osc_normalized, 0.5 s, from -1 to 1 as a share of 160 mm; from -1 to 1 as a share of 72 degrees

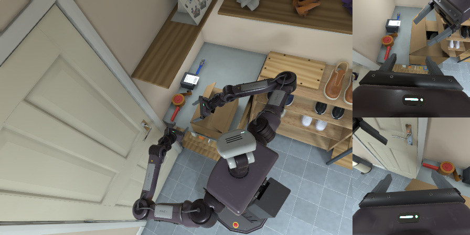R 501 -212 1149, 61 49 -62, 62 -78 -1, 110. L 507 -79 1166, 22 -76 -61, -97 -25 -4, 80. Base. Camera -27 166 2394, 43 -20 -88, -75 -62 -23

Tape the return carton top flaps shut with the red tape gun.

[0.005, 0.003, -0.001, 0.000, 0.000, 0.000, -0.99, 0.003, 0.001, -0.001, 0.000, 0.000, 0.000, -0.46, 0.600, 0.210, 0.175]
